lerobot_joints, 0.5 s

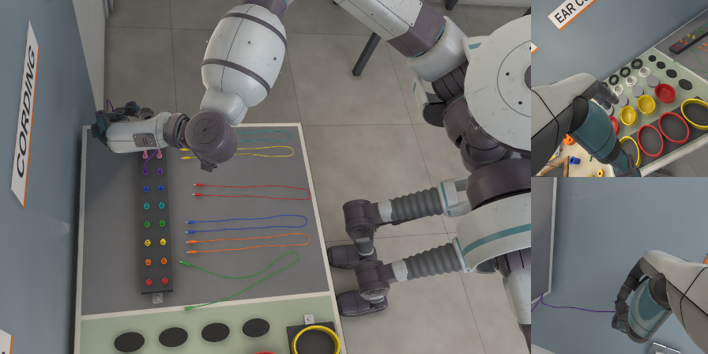R joints 152 25 -119 101 -142 85 -147, 900 -143 222, 40 -84 -38, 90 43 0, 0, tips 24 47 133, 27 68 136, 9 56 79. L joints 4 69 77 133 89 -100 22, 435 518 252, 0 0 -100, -100 0 0, 119, tips 21 14 152, 30 -130 154, 6 -130 154. Torso joints 281. Base. Camera 805 437 1068, -22 -44 -87, -98 11 19
{"right_j1.pos": 152.0, "right_j2.pos": 24.7, "right_j3.pos": -119.2, "right_j4.pos": 100.5, "right_j5.pos": -141.8, "right_j6.pos": 85.0, "right_j7.pos": -146.7, "right_grip.pos": 0, "right_thumb_x.pos": 24.1, "right_thumb_y.pos": 47.2, "right_thumb_z.pos": 133.1, "right_index_x.pos": 27.4, "right_index_y.pos": 67.8, "right_index_z.pos": 135.6, "right_middle_x.pos": 8.9, "right_middle_y.pos": 55.7, "right_middle_z.pos": 78.9, "left_j1.pos": 4.4, "left_j2.pos": 68.8, "left_j3.pos": 76.6, "left_j4.pos": 132.6, "left_j5.pos": 88.8, "left_j6.pos": -99.9, "left_j7.pos": 22.2, "left_grip.pos": 100, "left_thumb_x.pos": 21.4, "left_thumb_y.pos": 13.6, "left_thumb_z.pos": 151.9, "left_index_x.pos": 29.9, "left_index_y.pos": -129.6, "left_index_z.pos": 153.6, "left_middle_x.pos": 5.8, "left_middle_y.pos": -130.1, "left_middle_z.pos": 154.5, "t1.pos": 280.8, "forward.pos": 0.0, "left.pos": 0.0, "turn_left.pos": 0.0}

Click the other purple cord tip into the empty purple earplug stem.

{"right_j1.pos": 146.3, "right_j2.pos": 21.9, "right_j3.pos": -123.4, "right_j4.pos": 108.5, "right_j5.pos": -146.7, "right_j6.pos": 92.4, "right_j7.pos": -134.6, "right_grip.pos": 0, "right_thumb_x.pos": 25.1, "right_thumb_y.pos": 54.2, "right_thumb_z.pos": 130.1, "right_index_x.pos": 28.5, "right_index_y.pos": 60.8, "right_index_z.pos": 131.7, "right_middle_x.pos": 8.9, "right_middle_y.pos": 55.7, "right_middle_z.pos": 78.8, "left_j1.pos": 4.4, "left_j2.pos": 68.8, "left_j3.pos": 76.7, "left_j4.pos": 132.6, "left_j5.pos": 88.9, "left_j6.pos": -99.9, "left_j7.pos": 22.2, "left_grip.pos": 100, "left_thumb_x.pos": 21.4, "left_thumb_y.pos": 13.6, "left_thumb_z.pos": 151.9, "left_index_x.pos": 29.9, "left_index_y.pos": -129.6, "left_index_z.pos": 153.6, "left_middle_x.pos": 5.8, "left_middle_y.pos": -130.1, "left_middle_z.pos": 154.5, "t1.pos": 280.3, "forward.pos": -0.1, "left.pos": -0.1, "turn_left.pos": 0.0}
